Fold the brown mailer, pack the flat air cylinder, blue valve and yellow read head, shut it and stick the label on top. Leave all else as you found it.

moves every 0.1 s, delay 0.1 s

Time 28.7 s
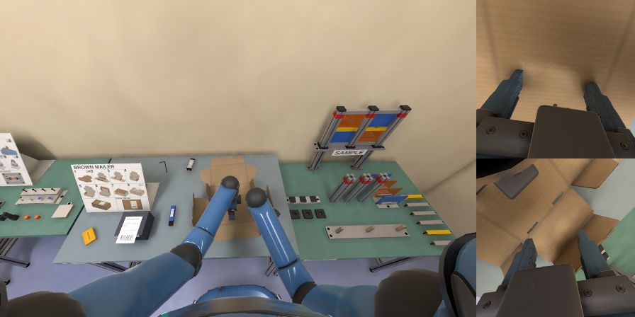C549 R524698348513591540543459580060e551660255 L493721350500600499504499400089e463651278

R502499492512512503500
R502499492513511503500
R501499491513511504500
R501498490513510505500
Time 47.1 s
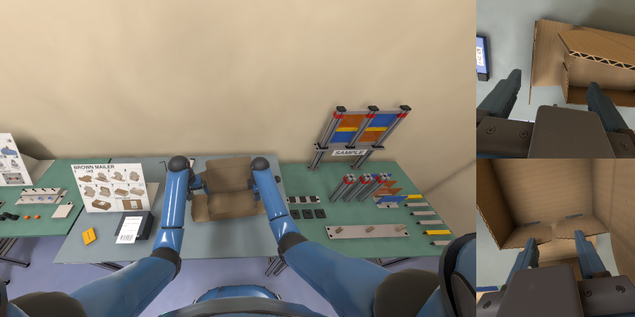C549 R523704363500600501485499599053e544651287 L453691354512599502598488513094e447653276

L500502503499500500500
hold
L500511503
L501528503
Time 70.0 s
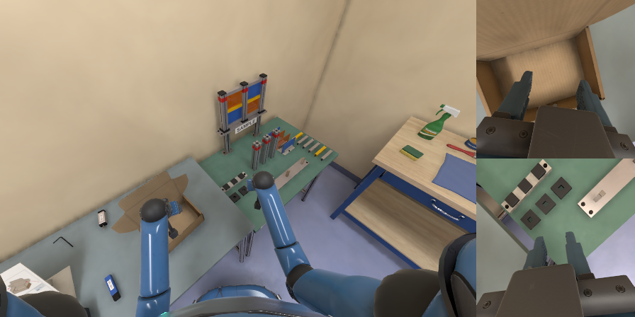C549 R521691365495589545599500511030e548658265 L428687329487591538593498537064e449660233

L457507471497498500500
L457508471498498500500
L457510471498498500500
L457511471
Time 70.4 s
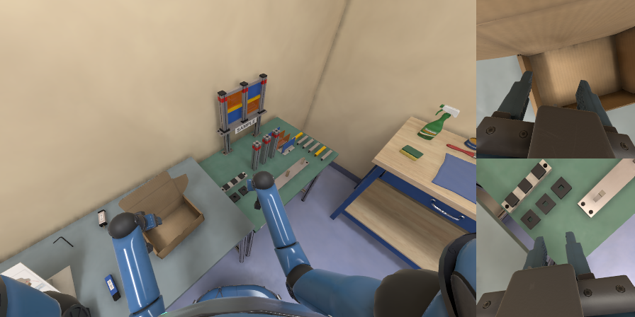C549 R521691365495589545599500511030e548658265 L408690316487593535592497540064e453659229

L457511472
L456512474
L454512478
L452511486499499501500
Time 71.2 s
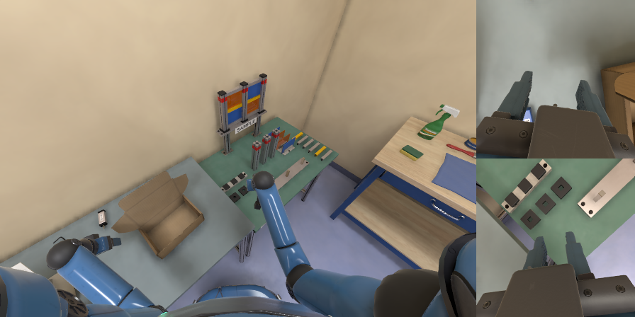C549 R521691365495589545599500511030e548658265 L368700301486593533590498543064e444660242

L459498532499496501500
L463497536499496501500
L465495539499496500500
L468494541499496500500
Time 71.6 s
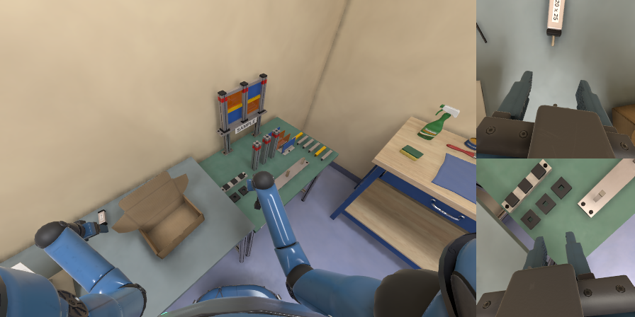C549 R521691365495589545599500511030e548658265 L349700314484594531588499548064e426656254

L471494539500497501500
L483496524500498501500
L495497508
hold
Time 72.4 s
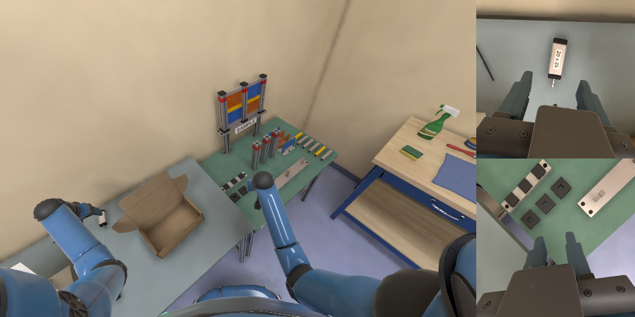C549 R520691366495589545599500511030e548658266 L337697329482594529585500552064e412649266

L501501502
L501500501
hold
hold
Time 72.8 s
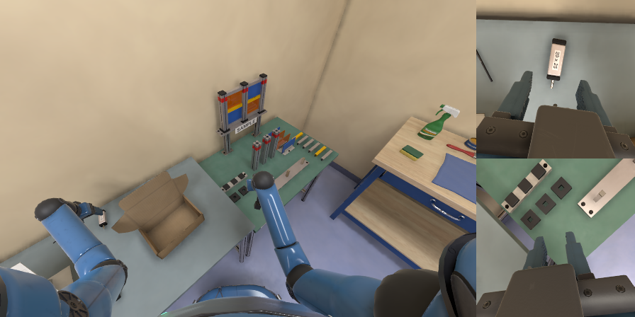C549 R521691365495589545599500511030e549658265 L338698330482594529585500552064e413649265

L497512505500500500486
L495525510500499500500
L494530511
L494529511
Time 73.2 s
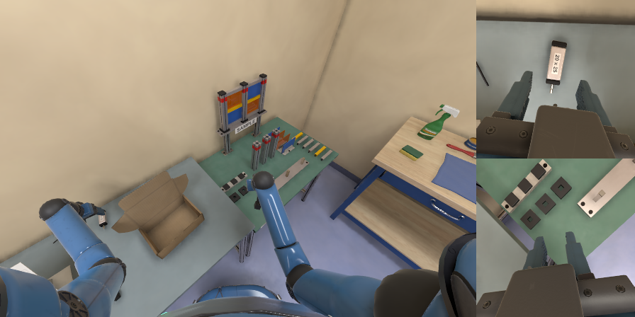C549 R521691366495589545599500511030e548658266 L336703332482594529585500553062e411648267

L495524509
L497520506
L497518506
L497516505
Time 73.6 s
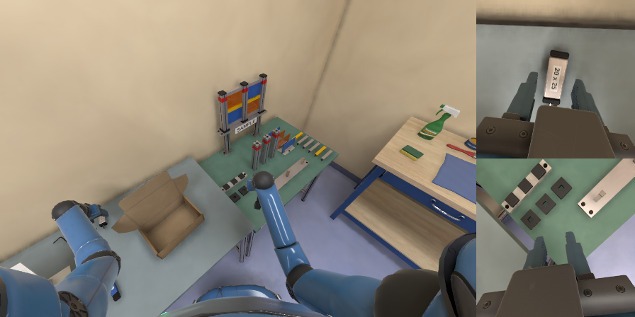C549 R521691365495589545599500511030e549658265 L334715336482594529585500553050e407645271

L498510503
hold
hold
L501499499500499500465
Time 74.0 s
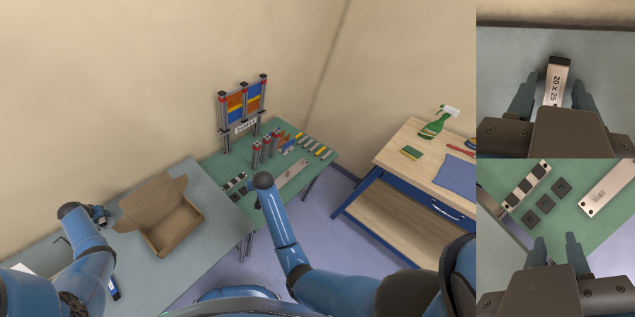C549 R521691365495589545599500511030e549658265 L333719337482594529585500553050e405642273

hold
hold
hold
hold
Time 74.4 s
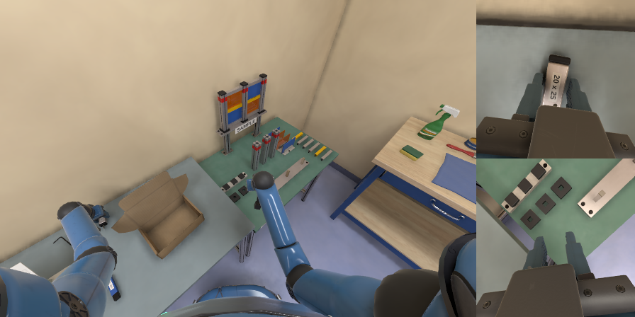C549 R521691365495589545599500511030e548658265 L333719337482594529584500554029e405643273

hold
hold
hold
R505492504502493500520 L503479495
R509485508504486501500 L507460488
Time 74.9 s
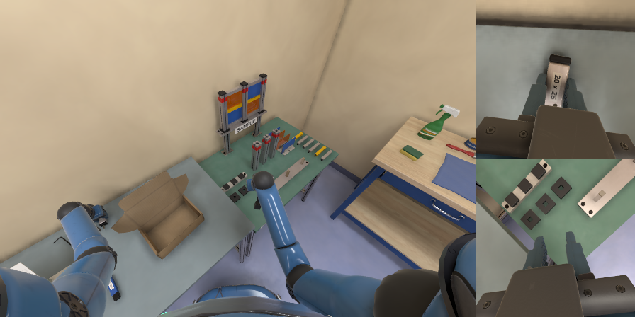C549 R521690366494589545599500513030e549658265 L334718337482594529584500554027e405643273

R512483508504484502500 L517465475499501499500
R512483508504484501500 L526479463498502499500
R512483509504484501500 L529487458497503499500
R511483509504484501500 L529488457497502498500
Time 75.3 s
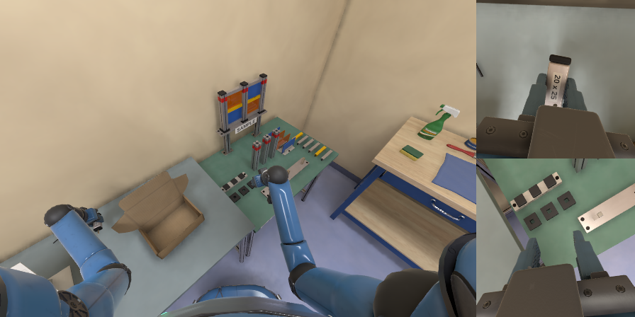C549 R525683370481586548593500537050e550658267 L342705325483595527585501552027e415651264

R510483509504484501500 L530488459497502498500
R510483509504484501500 L532488460496502498500
R511484509504484501500 L534487461496501498500
R512484509504484502500 L535486463497501498500
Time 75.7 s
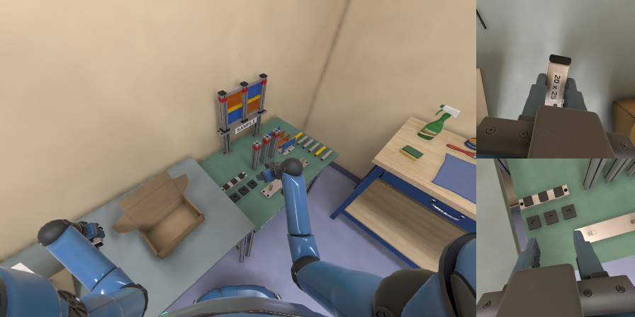C549 R530675374467582547581499559050e553657271 L356700307486596523587501550027e429657252

R511484509504484502500 L537486465497502498500
R511483509504484501500 L540486468496501497500
R511483509504484501500 L543486474496501497500
R510483509504484501500 L546486480497501497500
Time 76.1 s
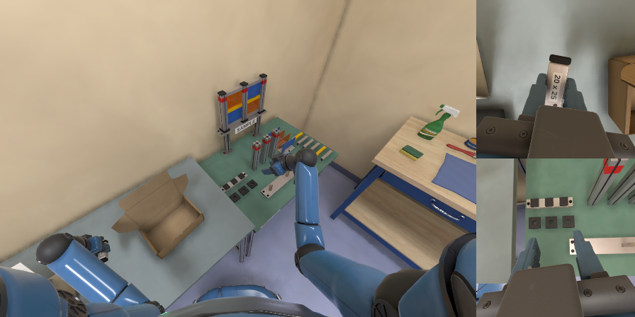C549 R535668378454579542564496577050e557654279 L373693293489598519588500548027e442660243

R511484509504484501500 L548486491498501496500
R510485509504485501500 L550487502498501496500
R506491506502491501500 L549489513499501497500
L546490522501501497500
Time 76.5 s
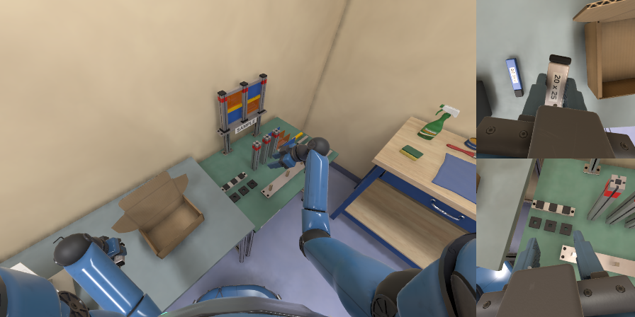C549 R539661382444575535544492589050e561650288 L394687291494599516588498547027e454660235

R500499500 L542492528
L540494532501500498500
L538495536502501498500
L537495538503501498500
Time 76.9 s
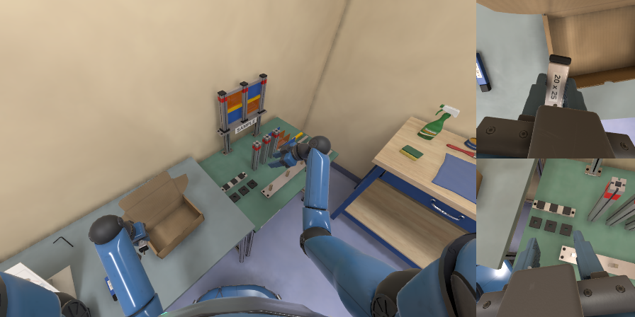C549 R540661382444575534544492590050e562649290 L412684304496598517588496547027e453659231

L537496539503501499500
L537497538503502500500
L538497538504502500500
L538498537504502500500
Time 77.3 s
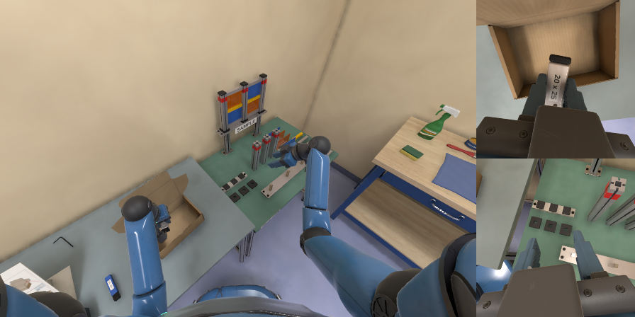C549 R540661382444575534544492590050e562649289 L428683320496598521589494545027e448660237

L539499536504503501500
L540499535504503502500
L542500533504503502500
L544501530504504502500
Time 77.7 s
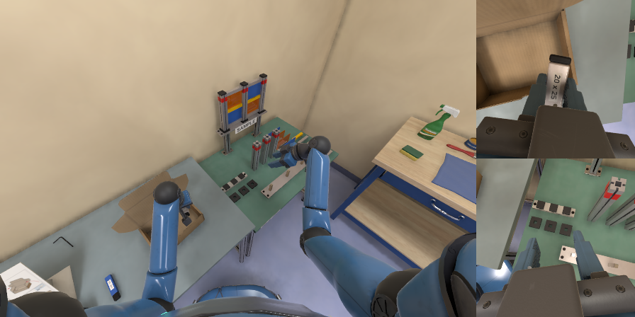C549 R540661382444575534544492590050e562649290 L446683336494596526591494541027e447660247

L546502527504505503500
L547502524505505504500
L549503519505505504500
L547504514504505504500
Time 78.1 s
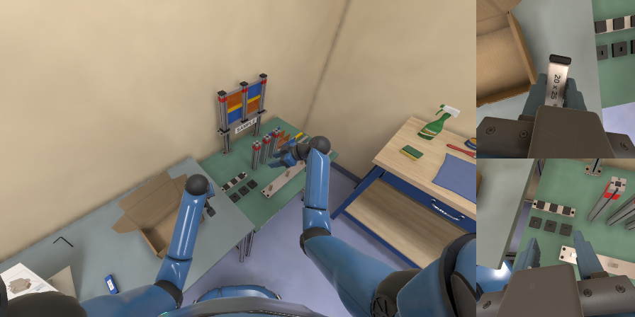C549 R540661382444575534544492590050e562649289 L466684348491594533594497534027e451659256

L529502507502504503500
L510500502
hold
hold
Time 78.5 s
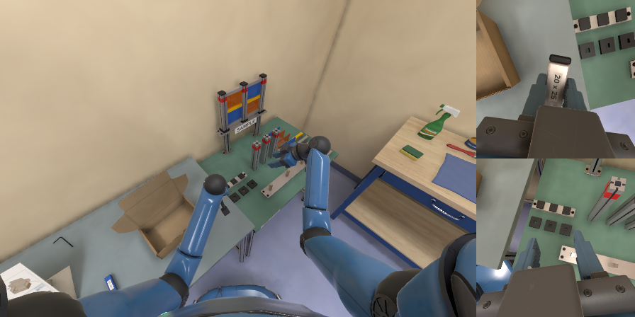C549 R540661382444575534544492590050e561649289 L476685351489593535595500530027e455658260

hold
hold
R501499499 L501499499
R502499499
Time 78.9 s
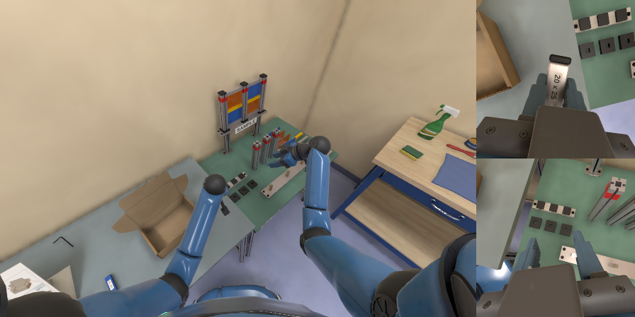C549 R540661382444575534544492590050e562649290 L476685351489593535595500530027e455658260

hold
hold
hold
B500499502
B499498510
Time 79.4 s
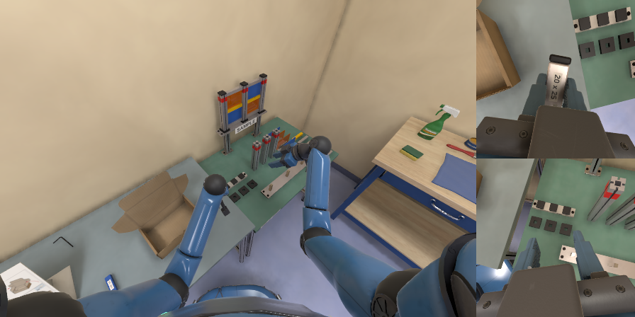C549 R540661382444575534544492590050e562649289 L476685350489593535595500530027e455658260

B498495521
B497492533
B497490543
L500499499501500500500 B497489552
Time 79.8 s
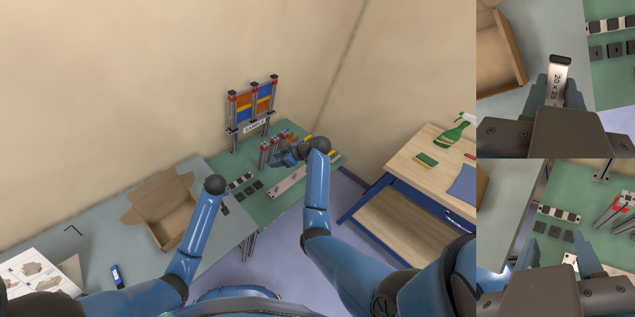C549 R540661382444575534544492590050e562649288 L476685350489593535595500530027e455658260

B496487559
B495485566
B495483572
B495483575
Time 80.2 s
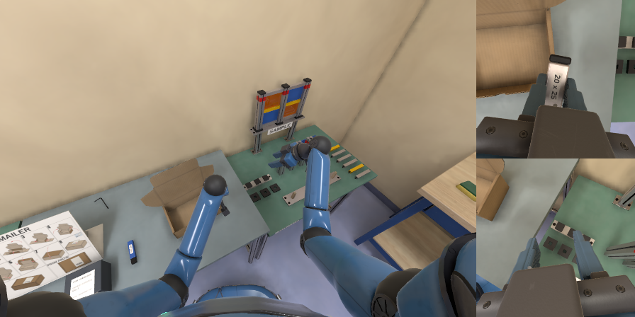C549 R540661382444575534544492590050e563649288 L476685350489593536595499530027e455658261

B495483576
B495482576
B495483574
B495484570
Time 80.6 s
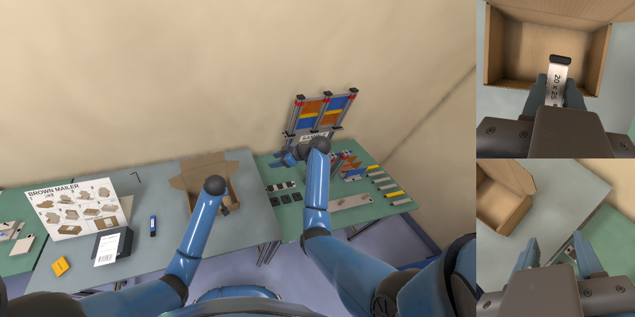C549 R540661382444575534544492590050e563649288 L476685350489593536595499530027e455658261

B496485564
B496487557
B497489549
B497491540
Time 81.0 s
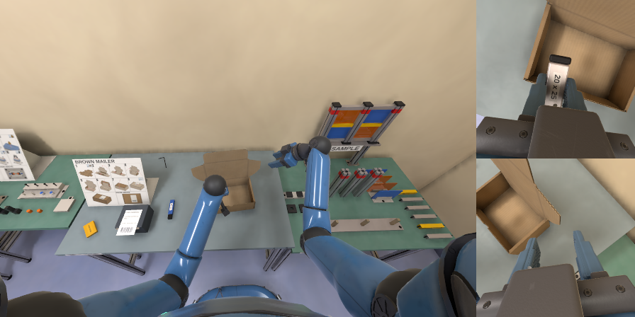C549 R540661382444575534544492590050e562649289 L476685350489593536595499530027e455658260

B498493530
B498496518
L500499500 B499499507
hold
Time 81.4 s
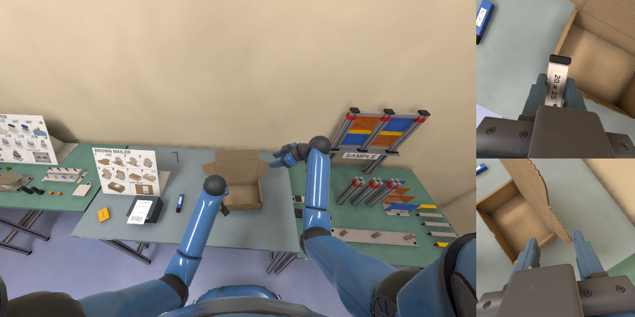C549 R540661382444575534544492590050e562649289 L476685350489593536595499530027e455658259

hold
hold
hold
R507510505502494500500 L520505509501504500500
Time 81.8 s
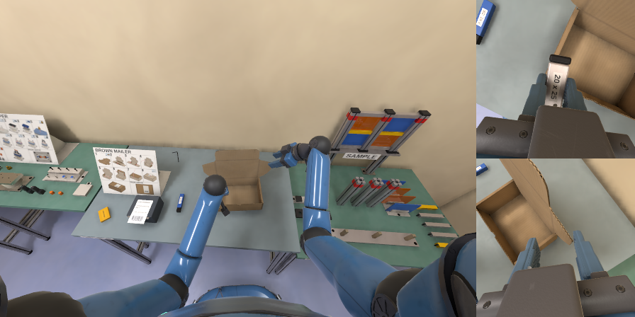C549 R540661382444575534544492590050e562649289 L476685350489593536595500530027e455658259

R512519510503488501500 L540511519501507500500
R513521510503486501500 L547513524501508501500
R511519509504486501500 L548513524501508500500
R507518506504486501500 L547513523501508500500
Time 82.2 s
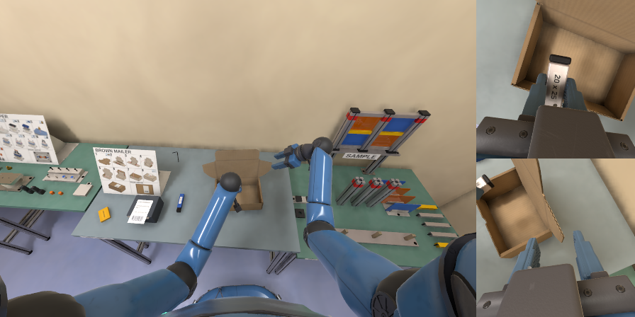C549 R544669385437573527528489595050e564646293 L492690359492592538598500521027e460655266

R504517503504487501500 L546512522501509500500
R501510501502492500500 L546512522502509499500
L543511520502508499500
L526506512
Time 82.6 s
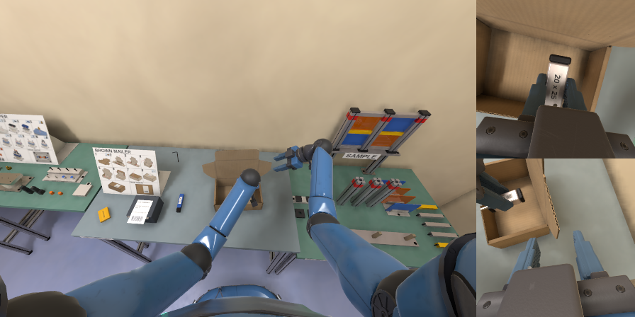C549 R546674387433571520513485598050e567643298 L512696369496592540600501508027e470649277

R500500499500500500500
L501499500500501499500
hold
hold
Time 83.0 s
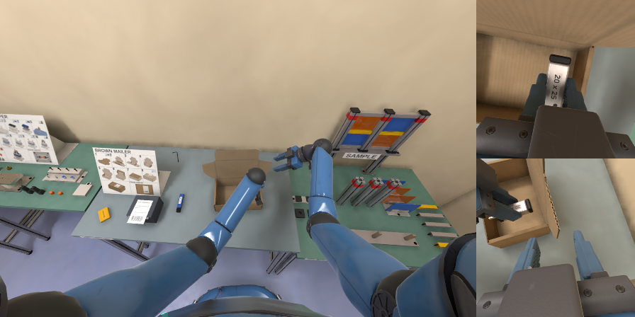C549 R546675387433571520512485598050e567643298 L517697371498591540600500505027e474646280

hold
hold
R500500501
hold
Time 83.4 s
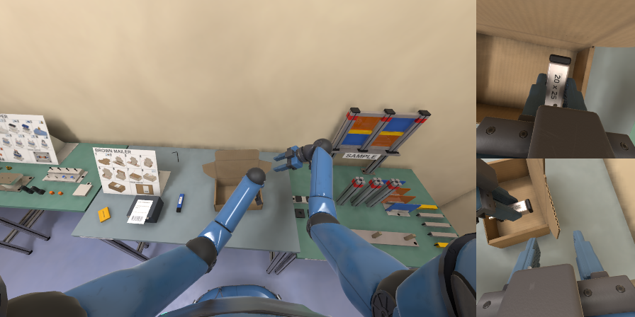C549 R546675387433572520513485598050e567643298 L517697371498591540600500505027e474646280

hold
hold
L499513500497500500500
L499528500493501500500
L499539500
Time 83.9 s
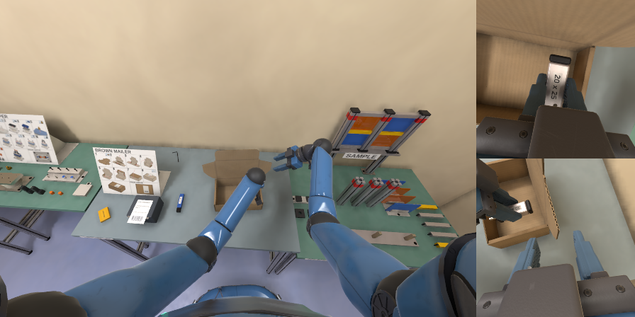C549 R546675387433572520513485598050e567643299 L517700371498592539600500505027e474646281

L500542500
L500532499500500500500
L500518499500500500512
L500507499
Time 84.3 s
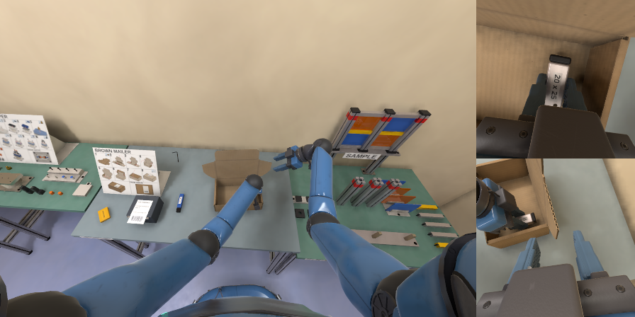C549 R546675387433572520513485598050e567643298 L516716371498594534600500504027e476643285

hold
L500500499
L500500499
hold
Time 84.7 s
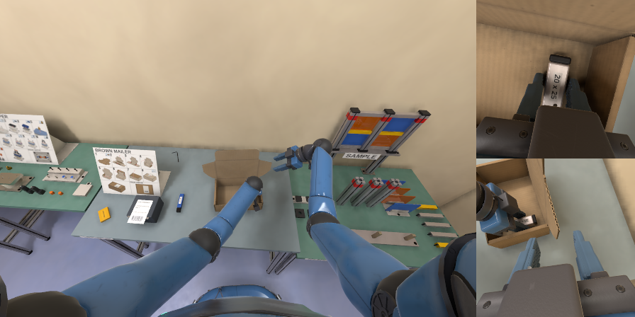C549 R546675387433572520513485598050e567643299 L516718371498594534600500504039e476642286

hold
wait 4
L499500500
hold
hold
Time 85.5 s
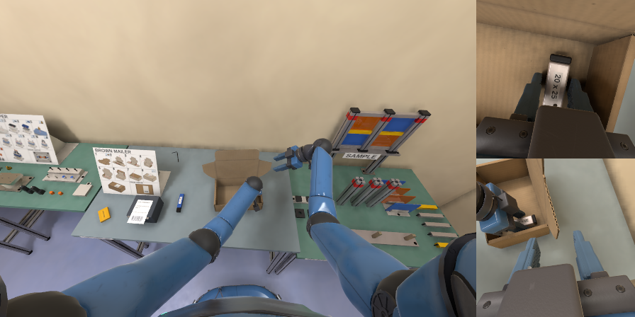C549 R546675387433572520513485598050e567643298 L516719371498594534600500504039e476642285

hold
L500479499502500500500
L500459498504500500500
L500453497504500500500
L496456497504500500519
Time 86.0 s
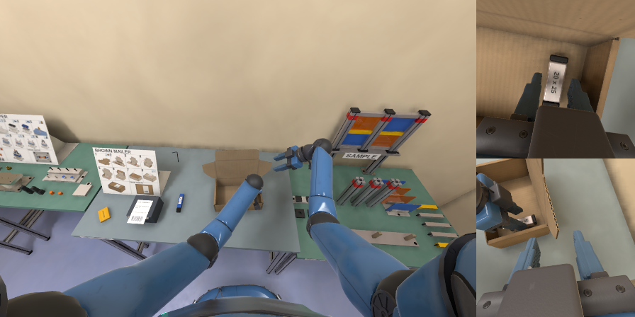C549 R546675387433572520513485598050e567643298 L516710370498593537600500504039e474645282

L478472495500500500500
L458489492496500501500
L448496491495501501500
L447498491496501500500
